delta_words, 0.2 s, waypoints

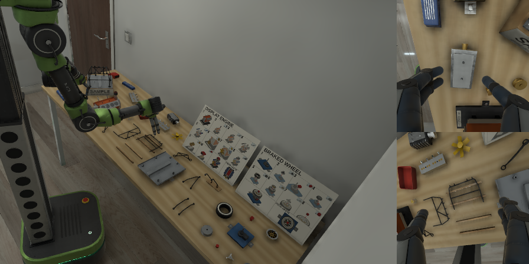R -117 965 1313, 7 96 27, 52 20 -83, 126, tips 0 -75 146, 12 74 147, -12 74 147. L -645 1080 1683, 0 100 0, 78 0 63, 71, tips 0 45 145, 12 -44 147, -12 -44 147. Base. Camera 1153, 10 60 80, 99 -16 0

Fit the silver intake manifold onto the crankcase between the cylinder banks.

R right 0 tipaway 0i500500500m500500500 L down 15 near 5 cw 1 open 1t500501500i500500500m500499500 B500501500
